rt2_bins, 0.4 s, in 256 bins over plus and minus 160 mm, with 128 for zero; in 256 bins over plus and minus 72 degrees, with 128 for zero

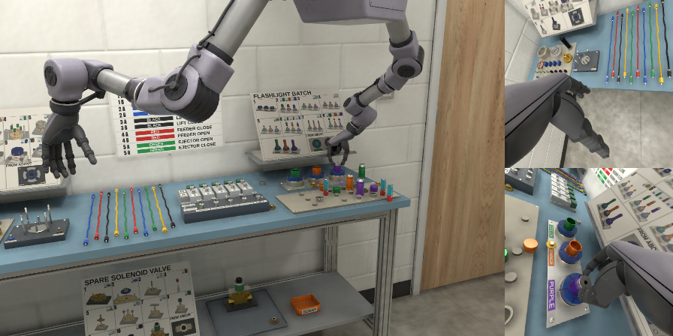R 298 -548 945, -1 1 -100, 94 34 0, 15, tips 14 24 124, 22 64 125, 5 45 63, -12 43 56, -28 40 51. L 492 451 1141, -37 -5 -93, -93 -7 37, 96, tips 15 12 123, 26 -105 124, 5 -106 125, -16 -106 122, -40 -102 103. Base. Camera -441 945 1402, 60 -75 -28, -79 -61 -3

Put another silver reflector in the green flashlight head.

0 127 129 130 128 128 128 183 128 121 128 129 137 128 128 127 132 128 127 132 128 127 131 128 128 128 128 128 128 0 128 128 128 128 128 128 128 128 128 128 128 128 128 128 128 128 128 128
